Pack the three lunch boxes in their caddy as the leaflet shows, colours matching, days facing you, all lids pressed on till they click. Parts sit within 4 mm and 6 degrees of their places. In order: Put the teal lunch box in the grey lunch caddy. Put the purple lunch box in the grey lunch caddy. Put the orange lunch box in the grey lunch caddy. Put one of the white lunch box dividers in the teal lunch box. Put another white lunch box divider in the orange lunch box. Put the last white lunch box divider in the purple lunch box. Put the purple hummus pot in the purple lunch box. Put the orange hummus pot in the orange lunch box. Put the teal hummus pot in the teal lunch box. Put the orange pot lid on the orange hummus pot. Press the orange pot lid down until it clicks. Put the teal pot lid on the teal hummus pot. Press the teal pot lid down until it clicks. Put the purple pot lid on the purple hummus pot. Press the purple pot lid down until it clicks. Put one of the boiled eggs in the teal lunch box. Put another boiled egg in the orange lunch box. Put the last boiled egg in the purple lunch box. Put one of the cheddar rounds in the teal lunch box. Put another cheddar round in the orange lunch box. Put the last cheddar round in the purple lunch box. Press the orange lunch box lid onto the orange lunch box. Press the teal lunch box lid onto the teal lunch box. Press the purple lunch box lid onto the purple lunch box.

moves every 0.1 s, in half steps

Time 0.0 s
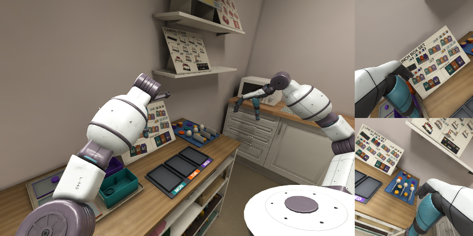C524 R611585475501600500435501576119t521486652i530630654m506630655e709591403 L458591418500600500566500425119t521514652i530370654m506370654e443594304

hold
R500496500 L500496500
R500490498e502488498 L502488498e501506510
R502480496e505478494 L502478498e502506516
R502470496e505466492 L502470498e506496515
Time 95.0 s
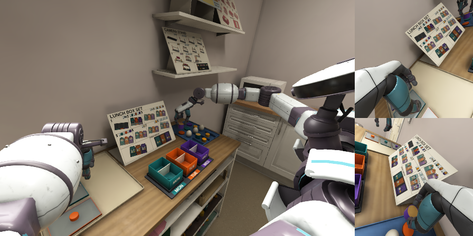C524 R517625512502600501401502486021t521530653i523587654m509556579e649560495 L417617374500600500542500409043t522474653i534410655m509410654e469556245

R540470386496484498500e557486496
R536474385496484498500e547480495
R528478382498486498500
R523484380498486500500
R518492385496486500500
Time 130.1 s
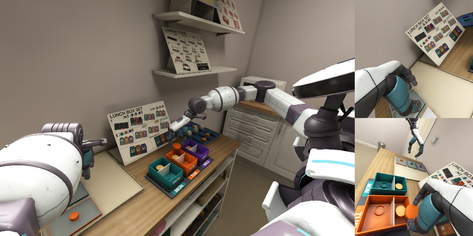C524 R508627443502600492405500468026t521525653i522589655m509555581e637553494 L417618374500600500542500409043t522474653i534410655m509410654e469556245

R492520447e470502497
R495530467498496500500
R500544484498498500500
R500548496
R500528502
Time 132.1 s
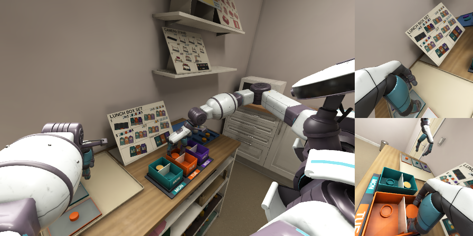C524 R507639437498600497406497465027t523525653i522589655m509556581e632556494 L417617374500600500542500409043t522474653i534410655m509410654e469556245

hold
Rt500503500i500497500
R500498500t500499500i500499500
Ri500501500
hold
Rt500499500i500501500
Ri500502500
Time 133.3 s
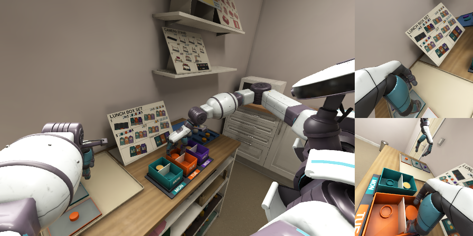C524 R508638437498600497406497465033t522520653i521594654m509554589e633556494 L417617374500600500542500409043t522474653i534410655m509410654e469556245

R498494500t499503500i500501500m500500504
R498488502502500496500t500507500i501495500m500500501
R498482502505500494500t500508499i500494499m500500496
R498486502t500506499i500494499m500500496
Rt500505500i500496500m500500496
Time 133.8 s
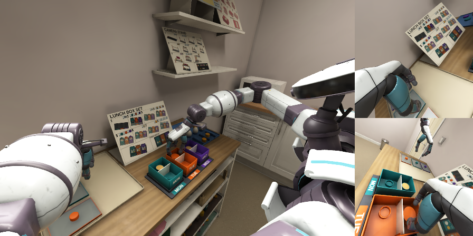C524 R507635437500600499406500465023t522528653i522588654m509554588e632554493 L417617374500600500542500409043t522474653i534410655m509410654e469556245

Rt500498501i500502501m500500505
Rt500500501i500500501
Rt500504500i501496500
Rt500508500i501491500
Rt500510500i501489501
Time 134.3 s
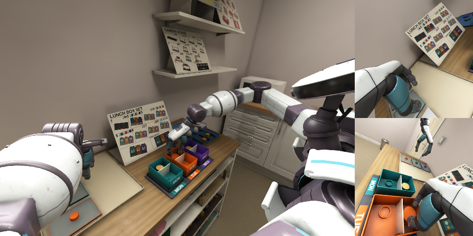C524 R507635438501600499406500465014t522534653i523583655m509554593e631554493 L417617374500600500542500409043t522474653i534410655m509410654e469556245

Rt500501500i500498500
Rt500505499i500496499m500500498
Rt499501500i500497500m499500500
Rt499504500
Rt500499500i500501500m500500501
Rt501505499i501495499m500500499
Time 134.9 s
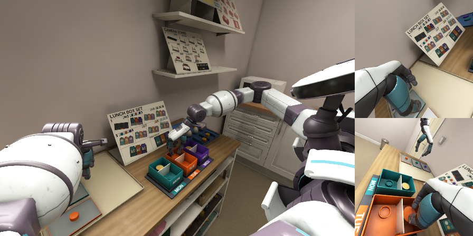C524 R507635437501600499406500465006t521539653i523577655m508554593e631554493 L417617374500600500542500409043t522474653i534410655m509410654e469556245

Rt500501500i500498500m500500501
Ri500499500m500500501
Rt500504499i500496499m500500498
Rt500499500i500499500m500500499
Rt500503499i500497499m500500499
R500502500t500499501i500502501m500500502
R500508500e500494500
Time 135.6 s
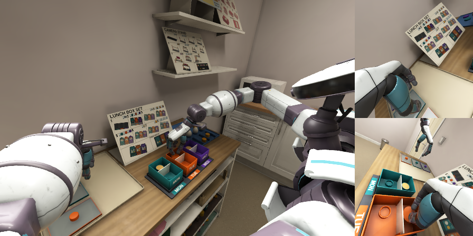C524 R507635437501600499406500465001t522542653i524573654m508554592e631554493 L417617374500600500542500409043t522474653i534410655m509410654e469556245

R502516500m500500501e498502500
R500516500i500501500e496504500
R500518500
R500516500
R500518500
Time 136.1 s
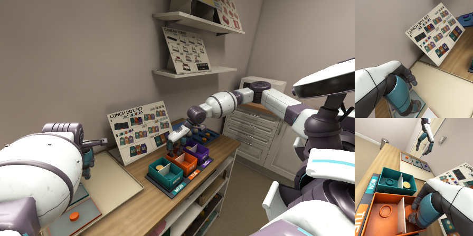C524 R507638437500600499406500465003t522540654i524574655m508554593e631554493 L418617374500600500542500409043t522474653i534410655m509410654e469555245

R500518502i499501500
Ri499502500
hold
Rt500502499
R500510502
R500502502
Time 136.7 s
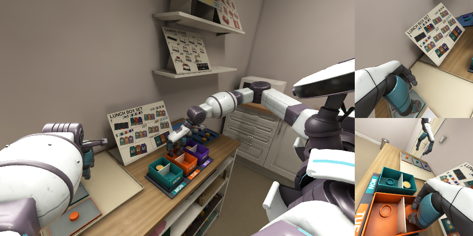C524 R507638437501600499406500465003t521541653i524575655m508554593e631554493 L418617374500600500542500409043t522474653i534410655m509410654e469556245

R500492502
R500486500t500504499i500497499m500500498
R500486498t500505499i501495499m500499496
hold
Rm500500496
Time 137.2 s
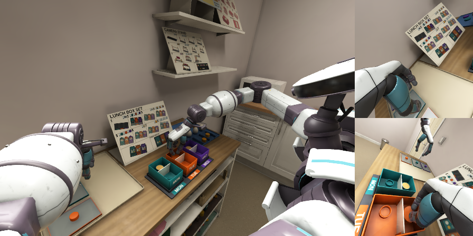C524 R507636437501600499406500465000t522546652i525571654m508554590e631554493 L417617374500600500542500409043t522474653i534410655m509410654e469556245

Rt500495501i499504501m500500503
R500498502m500500503
R500480502t500496501
R500460502t500496501i500503501m500501502
R503458510t500494500i499506500m500501501e512478499
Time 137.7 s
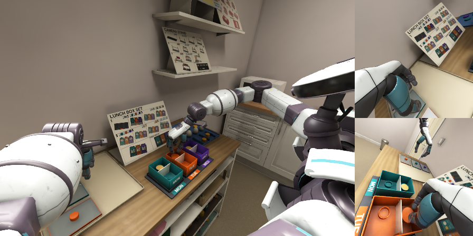C524 R507632438500600499406500465003t521541653i524575655m508554592e632552493 L417617374500600500542500409043t522474653i534410655m509410654e469556245

R507470525500498500500t500491500i499509500e518484500
R513484552500494500500t500490500i499510500
R516490578500492500500t500489500i499511500
R524496601500492500500t500489500i498511500
R526494615500490500500t500489500i499511499e548524505
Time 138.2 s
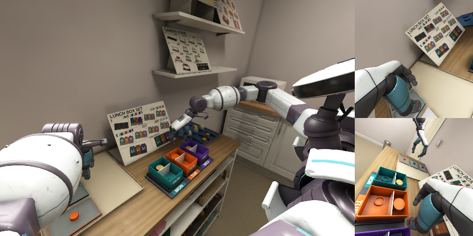C524 R511627453500600499408500460026t521526653i522591655m508555593e641554494 L417617374500600500542500409043t522474653i534410655m509410654e469556245

R528496620500488500500t500491500i499508499e542518502
R528496620500488498500t500494500i500505500
R526496619500490500500
R530512618500490498500e516526502
R528510620502490500500e508516501
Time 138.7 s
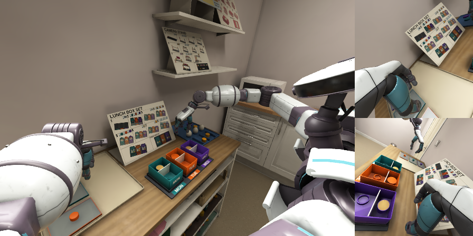C524 R517626482500600498412499452040t521517653i522599655m508555593e650560495 L417617374500600500542500409043t522474653i534410655m509410654e469555245

R526512617502490500500
R526516617502490498500
R528524616502488498500e478522502
R526526617502488498500e468518501
R526528615502490498500e462520500
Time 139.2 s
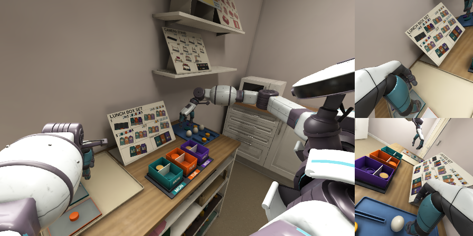C524 R525631517500600499419499442040t521517653i522599655m508555593e646566495 L417618374500600500542500409043t522474653i534410655m509410654e469556245

R525526609502490498500e452518499
R524528601502492498500e444518498
R517520584502494498500
R513520564502494498500
R508526539
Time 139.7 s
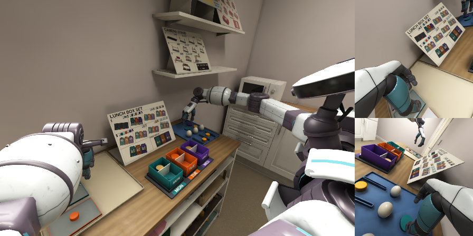C524 R530636540499600498423498436040t521517653i522599655m508555593e633572494 L417617374500600500542500409043t522474653i534410655m509410654e469556245

R504530523
R501520508
R500506502
hold
hold
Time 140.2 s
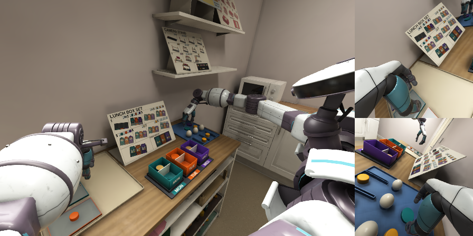C524 R531640545500600499424499435040t521517653i522599655m508555593e630574493 L417617374500600500542500409043t522474653i534410655m509410654e469556245

R498520500502498500500
R498540500
R500546500e494516497
R500536500e496510498
R500518498
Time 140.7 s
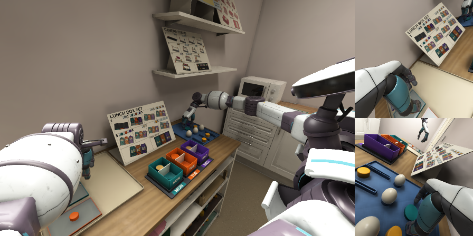C524 R531648545500600500424500434040t521517653i522599655m508555593e629577493 L417617374500600500542500409043t522474653i534410655m509410654e469556245

R500508498
hold
Rt500504500i500498500
Rt500507500i500495500
Rt500510500i500492500
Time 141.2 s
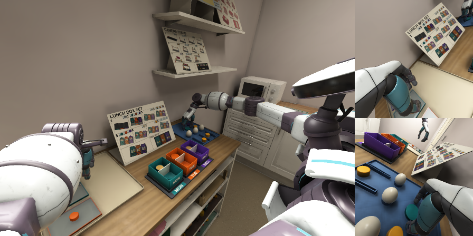C524 R531649544500600500424500434037t521519653i522598655m508555593e629577493 L417617374500600500542500409043t522474653i534410655m509410654e469556245

Rt500511500i501490500
Rt501500500i500498500
Rt500502499i500496499m500500498
Rt500503499i500495499m500499496
Rt500506499i500494499
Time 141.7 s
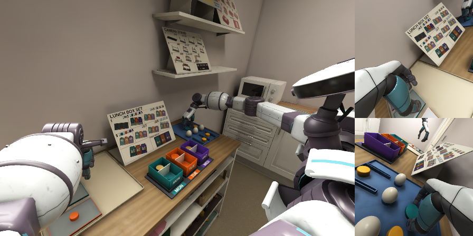C524 R531649544500600500424500434027t521525653i522591654m509555591e629577493 L417617374500600500542500409043t522474653i534410655m509410654e469556245

Rm500500496
Rm500500496
Rm500500496
R500496500m500500496
R500474500
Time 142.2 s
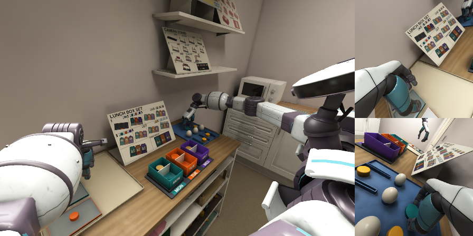C524 R531649544500600500424500434026t521526653i522591654m509554584e629577493 L417617374500600500542500409043t522474653i534410655m509410654e469556245

R500450500m500501497
R495440489
R491446475500502500500e522470504
R485460456500504500500e532472505
R478472437500506500500e538478506
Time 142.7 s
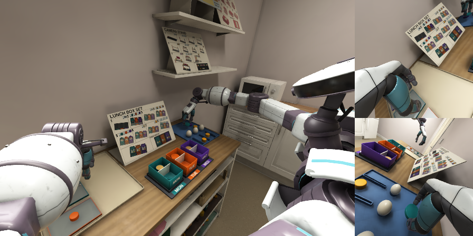C524 R529637541500600500424500435026t521526653i522591654m509555581e634570494 L417617374500600500542500409043t522474653i534410655m509410654e469555245

R469480412498506500500e542484502
R463476396498508502500e542482502
R460476385500510502500e532480503
R460478383500510500500e524480501
R458480381498508502500e514478499
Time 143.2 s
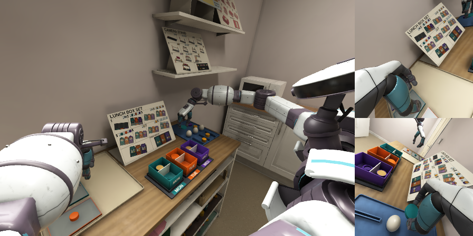C524 R520631512501600501418501442026t521526653i522591654m509555581e643565495 L417617374500600500542500409043t522474653i534410655m509410654e469556245

R458482383498508502500
R458486383498508502500
R458486383500508502500e486478499
R460490383500510500500e478472498
R458490383498510500500e470474497
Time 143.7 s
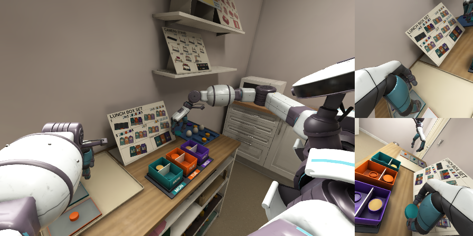C524 R509627481500600502414501449026t521526653i522591654m509555581e641558494 L417617374500600500542500409043t522474653i534410655m509410654e469555245

R460496381498508502500e460476496
R460496383500508502500e458470494
R460498383500508502500e447468490
R458500381500508502500e441466488
R460506381498508500500e431470485
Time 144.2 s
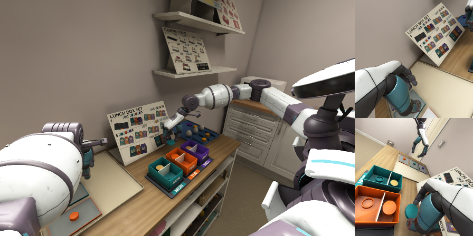C524 R499627449500600502410501457026t521526653i522591654m509555581e627550492 L417617374500600500542500409043t522474653i534410655m509410654e469556245

R458504383498508500500e424472480
R462504387500508500500e422470476
R465504394500506502500e426474474
R471502412500506502500
R479506431
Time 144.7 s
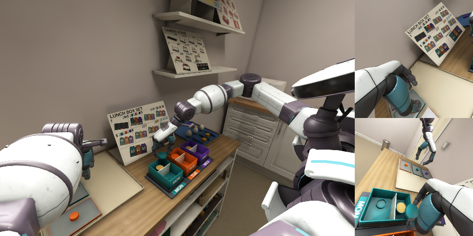C524 R489628421501600502407501463026t521526653i522591654m509555581e608543486 L417618374500600500542500409043t522474653i534410655m509410654e469556245

R486516456500504502500
R493530475
R497542490
R498542498e488518499
R500528500
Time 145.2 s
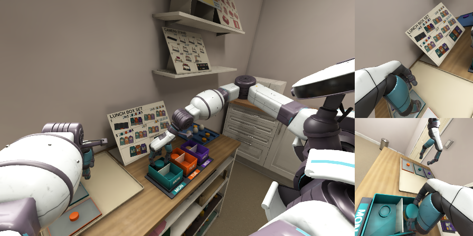C524 R487636414500600501406501465026t521526653i522591654m509555581e601546484 L417617374500600500542500409043t522474653i534410655m509410654e469556245

R500508500500500500500
hold
hold
R502504500500500498500
R504506500500502496500
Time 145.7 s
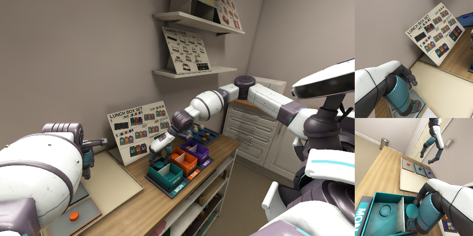C524 R487637414501600501406501465026t521526653i522591654m509555581e601547484 L417617374500600500542500409043t522474653i534410655m509410654e469556245

R502508500
R500506500
R500506500
R500504502
R500504502
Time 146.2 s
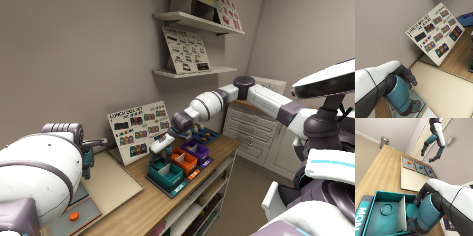C524 R488639414502600502406502465026t521526653i522590654m509555581e600547484 L417617374500600500542500409043t522474653i534410655m509410654e469556245

R500504502
R500504500
R500504500
hold
hold
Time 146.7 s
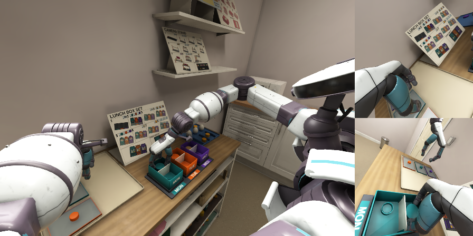C524 R488639414502600502406502465026t521526653i522590654m509555581e600548484 L417617374500600500542500409043t522474653i534410655m509410654e469556245

hold
Rt500503500i500498500
R498498502t501500500i500499500
Rt500499500i500501500
hold
Rt500499500i500502500
Rt499498500i499502500
Rt499495500i499506500
R500498500t499494500
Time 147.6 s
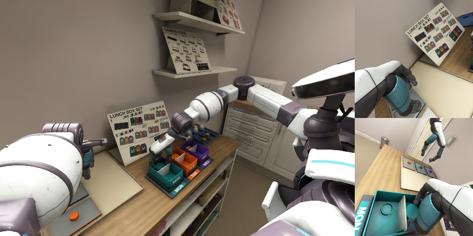C524 R488639414502600502406502465029t522524653i522592655m509555581e600548484 L417617374500600500542500409043t522474653i534410655m509410654e469556245

Ri499507500
R500496502t499498500i499503500
R500496502t499498500
R500494502498500500500t499500500i499500500m500499512
R498488504496500500500t499505500i500495500
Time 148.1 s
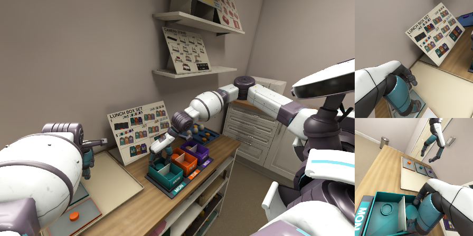C524 R488638414502600501406502465030t522523653i521594655m509554584e601547484 L417617374500600500542500409043t522474653i534410655m509410654e469556245

R498482504496500502500t500509500i501491500
R498486502t500501500i500499500m500501502
R500494500498500502500t501504500i501496500m500500498
Rt500500501i500498500m500501500
Rt500504500i501494500m500500501
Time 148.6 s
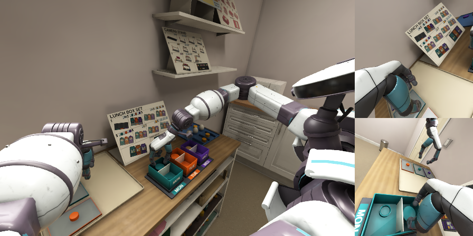C524 R487635415501600499406501465021t522529653i523587655m509554592e602547484 L417617374500600500542500409043t522474653i534410655m509410654e469556245

Rt500506500i501493500
Rt500510500i501490500
Rt500509500i500496500
Rt500504500i500496500
Rt500499500i500499500
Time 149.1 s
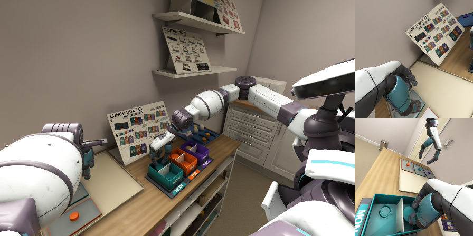C524 R487635414501600499406500465006t522539653i523577655m509554593e602547484 L417617374500600500542500409043t522474653i534410655m509410654e469556245

Rt500502499i501495499m500500498
Rt500501500i500499500m499500500
Ri500499500m499500500
Rt500504499i500497499m500500498
Rt500501500i500500501m501500500
Rt500502500i500499500
Rt500504499i501496499m500500498
Rt500499500i500501500m500500501
hold
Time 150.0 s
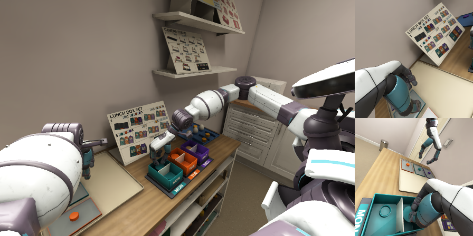C524 R487635414501600499406500465000t522544652i525571654m509554591e602547484 L417617374500600500542500409043t522474653i534410655m509410654e469556245

hold
R500506500
R502514498
R502518498
R500516500e498500500
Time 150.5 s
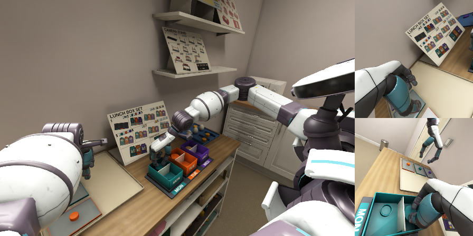C524 R488638414501600499406500465003t522541653i524575655m509554593e602549485 L417617374500600500542500409043t522474653i534410655m509410654e469556245

R500514500e498502500
R500518500502500500500e500508502
Re496508500
Ri499502500
Rt499501501
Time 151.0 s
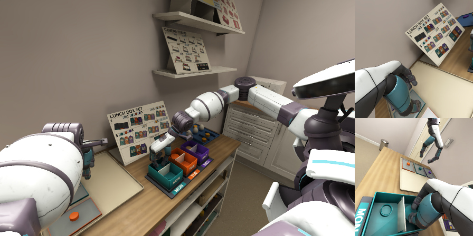C524 R487638414500600499406500465003t522541653i524574655m509554593e602549484 L418617374500600500542500409043t522474653i534410655m509410654e469556245

R502514502
R502508502t500502500i500499500m500500499
R500500502t500505498i501495499m500500496
R500492502t500503498i500496499
R500484502t500501500i500499500m500500496
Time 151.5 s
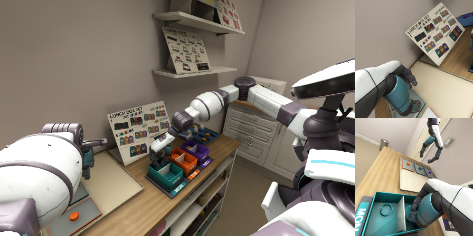C524 R487637414501600500406501465000t522545652i524571654m509554590e602548484 L417618374500600500542500409043t522474653i534410655m509410654e469556245

R500486500t499496501i499504501m500500503
Rt500496501m500500503
hold
Rm500500501
R500496500
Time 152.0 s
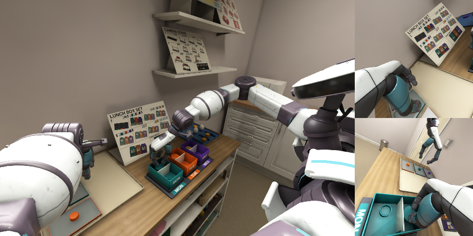C524 R487636414501600500406500465003t521541653i524575655m509554592e602547484 L417617374500600500542500409043t522474653i534410655m509410654e469556245

R500478500e504486500
R502458502t500498500i500503500e510476499
R505458515t500494500i499506500e518474502
R511474529498502500500t500491500i499509500e525488507
R518484558498504500500t500489500i499510500e548500517
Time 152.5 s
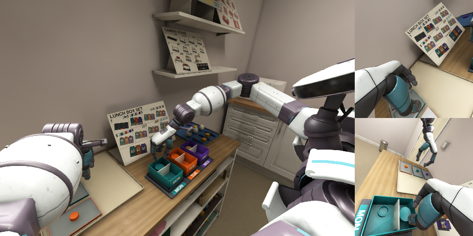C524 R488629416500600500406500465009t521537653i523579655m509554592e606543485 L417618374500600500542500409043t522474653i534410655m509410654e469556245

R527492585498506500500t500489500i499511500e566506523
R537500606498506500500t500489500i499511500e576512524
R540494619500508500500t500489500i499511500e582512523
R543498623500508498500t500491500i499508500e582518521
R541494623500508500500e577520516
